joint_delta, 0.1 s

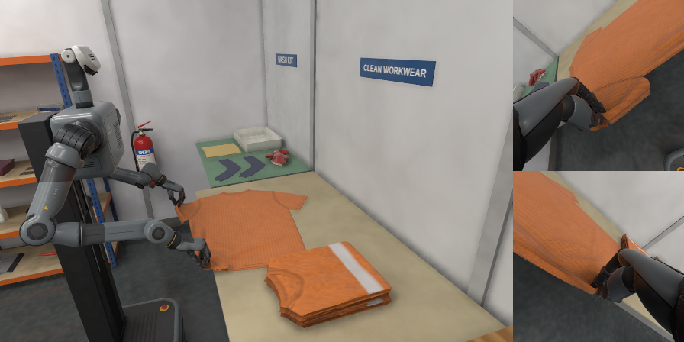R joints -32 28 -15 116 1 -32 23, 403 -300 33, 17 1 -99, 98 6 17, 0, tips 7 43 122, 23 45 123, 6 58 128, -13 48 121. L joints -42 23 -32 126 -26 -48 42, 309 184 46, 0 -1 -100, -100 -6 0, 0, tips 15 -40 124, 24 -53 125, 6 -52 125, -13 -48 121. Torso joints 781. Base. Camera 445 -1310 791, 17 91 -38, 98 -21 -6

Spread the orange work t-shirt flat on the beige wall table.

R510506499504507481502500t516534480i499480489m500477488r500500500 L499500500500499501500500t508459477i498525488m500513493r500500500 B500500500
